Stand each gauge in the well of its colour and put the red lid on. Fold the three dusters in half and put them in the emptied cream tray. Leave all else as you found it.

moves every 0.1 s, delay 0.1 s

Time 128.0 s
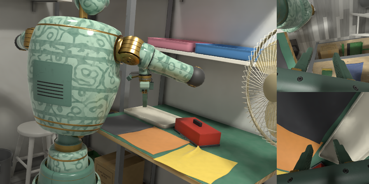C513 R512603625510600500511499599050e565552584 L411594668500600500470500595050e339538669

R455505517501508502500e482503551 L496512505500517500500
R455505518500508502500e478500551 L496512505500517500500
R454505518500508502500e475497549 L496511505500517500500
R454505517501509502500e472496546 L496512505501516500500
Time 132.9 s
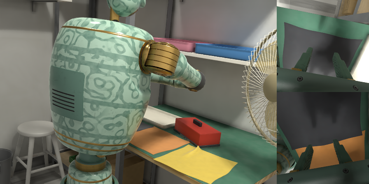C513 R503615601500600500577500564050e564555564 L473615638500600500577500564050e402551648

R498524504 L497523501500501500500
R498523503e495506501 L498522500
R498519502e496503501 L498519500
R499513502501501500500 L499513500
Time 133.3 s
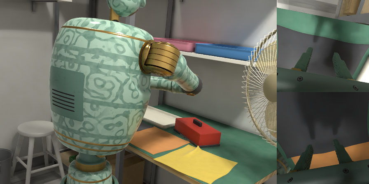C513 R503625603500600500577500564050e561558564 L472625638500600500577500563050e402555647

R499506501 L499507500
hold
R500500500
hold
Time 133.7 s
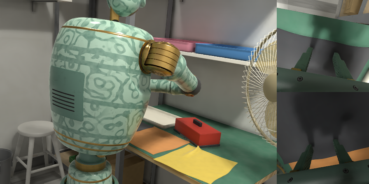C513 R502627603500600500577500563050e561559563 L472628638500600500577500563050e402556646

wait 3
R500501499 L500501500
R500502499 L500502500
R500502500 L500502499
R500502500 L500502499
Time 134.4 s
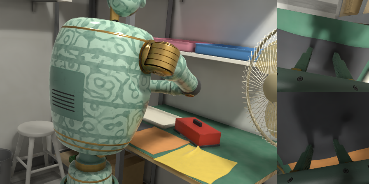C513 R502628603500600500578500563050e561560563 L472628638500600500577500563050e402556646

R499503500 L500502500
R499503500 L500502500
R500502499 L500502500
R500502499500500500495 L499502499500500500494
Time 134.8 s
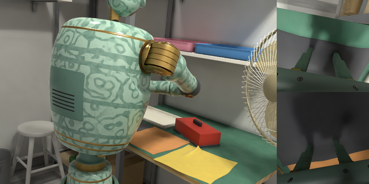C513 R502629603500600500577500563050e560561563 L472629638500600500577500563050e402557646

R500502500 L499502499
R499502500 L500502500
R499503500 L500503500
hold
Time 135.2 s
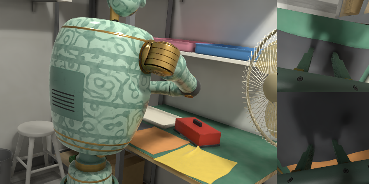C513 R502630603501600500578499563045e560561563 L472630638500600500577500563044e402557646

R500502500 L500502500
hold
hold
hold
hold
hold
hold
hold
hold
hold
hold
hold
L500501500
R499503500 L500502500
hold
R499502500
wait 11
R500503500
hold
R499502500
hold
hold
hold
hold
hold
hold
R500503500
hold
R499502500
hold
hold
hold
hold
hold
R500503500
R500503500500500501492 L500502500500500499493
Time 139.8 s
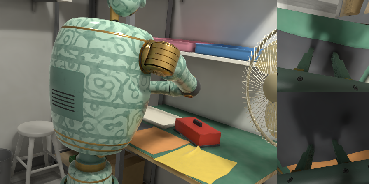C513 R502630603501600500578499563045e560561563 L472630638500600500577500563044e402557646

R499502500
R499502499
hold
R499503499499500501495 L500503500500500500494
L500502500
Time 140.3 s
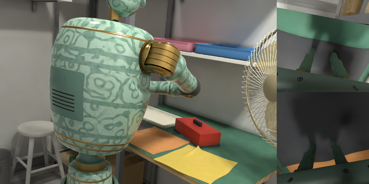C513 R502630603500600501578499563034e560561563 L472630638500600500577500563034e402557646

hold
R499502499
R499502499500500500493 L500502500501500500493
hold
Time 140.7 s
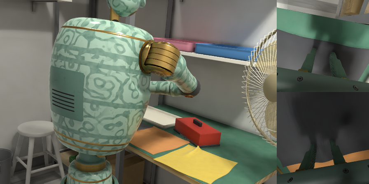C513 R503630603501600501578499563028e560561563 L472630638500600500577500564027e402557646

hold
hold
R499503499499500501494 L501502500500500499494
hold
hold
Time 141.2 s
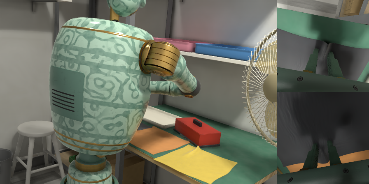C513 R502630603500600500578499563023e560561563 L472630638500600500577500563022e402557646

R499502499
R499502499500500501493 L500502501500500500493
hold
L500502500
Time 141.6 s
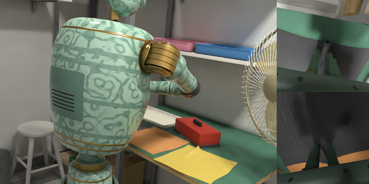C513 R502630603500600501578499563017e560561563 L472630638500600500577500563016e402557646

R500503499
R500503499499500500494 L500502500500500499494
hold
R499502498
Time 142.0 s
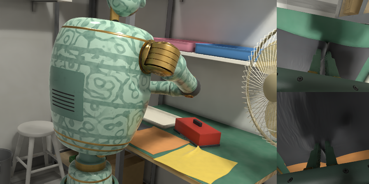C513 R503630604500600500578499563013e560561563 L472630638501600500577499564011e402557646

hold
R499502498500499500494 L499502500500500501494
R499503498500500500494 L499502500500500501494
R500503499499500501500
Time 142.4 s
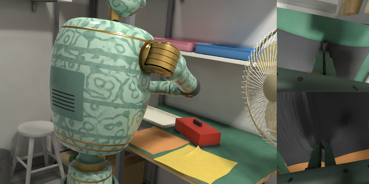C513 R502630603501600501578499563009e560561563 L472630638500600500577500564003e402557646

hold
L499503500
R500502499
L499502500
hold
R500503498
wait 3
R500502499
hold
L499503500
hold
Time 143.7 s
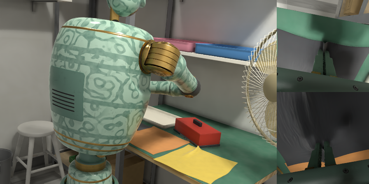C513 R502630603500600500577500563009e560561563 L472630638500600500577500564003e402557646

R500503499 L499502500
hold
hold
hold
R500502498
hold
hold
R500503499
hold
hold
L499503500
R500502499
L499502500
hold
hold
R500503499
hold
hold
hold
R500502499 L499503500
hold
L499502500
hold
R500503499
hold
hold
hold
R500502499
hold
L499503500
hold
R500503499 L499502500
hold
hold
hold
R500502499
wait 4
R500501498 L499501500
hold
R500500499
L499500500
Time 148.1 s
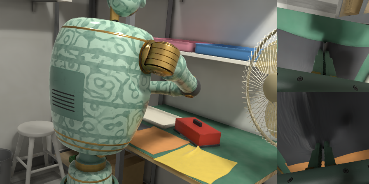C513 R502630603499600500577500563008e561561563 L472630638500600500577500564003e402557646

hold
R500500499500500499495 L499499500
R500498499 L500498500
R500497499500500500500 L500498500
